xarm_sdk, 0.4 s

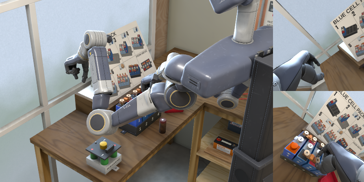R 490 15 144, 0 0 -100, 96 29 0, 5, tips 9 33 124, 17 61 125, 6 44 68, -10 41 62, -22 41 56. L 547 334 324, 0 0 -100, -97 -26 0, 14, tips 15 -26 125, 15 -67 125, 6 -44 74, -10 -40 66, -22 -39 59. Base. Camera -665 954 1085, 68 -51 -52, -60 -80 1
right.set_servo_cartesian([490.2, 14.6, 144.2, 179.9, -0.1, 106.7])
right.set_gripper_position(41)
right.move_thumb(9.0, 32.9, 123.8)
right.move_index(17.0, 60.9, 125.5)
right.move_middle(6.4, 44.2, 68.3)
right.move_ring(-9.5, 41.1, 62.2)
right.move_little(-22.0, 40.8, 55.8)
left.set_servo_cartesian([546.6, 334.4, 323.5, -179.8, 0.0, -74.9])
left.set_gripper_position(122)
left.move_thumb(15.4, -26.5, 124.6)
left.move_index(15.3, -66.9, 125.2)
left.move_middle(6.5, -43.6, 74.1)
left.move_ring(-9.7, -40.0, 65.8)
left.move_little(-21.5, -38.8, 59.4)
base.move(0.0, 0.0, 0.0)

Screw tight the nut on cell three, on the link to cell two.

right.set_servo_cartesian([490.1, 13.8, 144.5, 180.0, 0.0, 106.5])
right.set_gripper_position(110)
right.move_thumb(16.2, 27.0, 124.0)
right.move_index(15.3, 66.0, 125.4)
right.move_middle(6.5, 44.2, 69.3)
right.move_ring(-9.5, 41.1, 62.4)
right.move_little(-21.8, 40.8, 55.9)
left.set_servo_cartesian([546.5, 334.1, 323.7, -179.7, 0.0, -74.9])
left.move_thumb(15.5, -26.3, 124.7)
left.move_index(15.1, -66.8, 125.1)
left.move_middle(6.4, -43.6, 73.8)
left.move_ring(-9.7, -40.2, 65.7)
left.move_little(-21.1, -38.8, 58.7)
